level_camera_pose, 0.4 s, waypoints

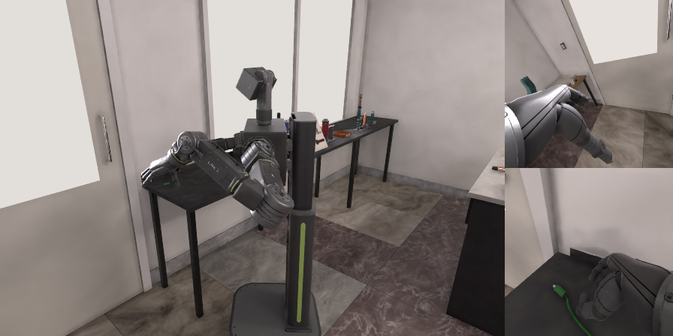R -481 687 1806, -35 85 -41, -74 2 67, 13, tips 14 21 90, 14 57 91, 5 36 62, -8 33 55, -18 32 50. L -298 393 954, -16 94 31, 99 14 8, 81, tips 13 10 103, 18 -89 104, 3 -90 105, -11 -90 102, -24 -88 86. Base. Camera 743, 0 34 94, 100 1 0
R380672702465585459426502567013t500500500i500500500m500500500r500500500l500500500 L426598489484594531599514508081t500500500i500500500m500500500r500500500l500500500 B500500500

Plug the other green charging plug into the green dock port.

R378674701464585460426501567014i500500501m500500499r500501499
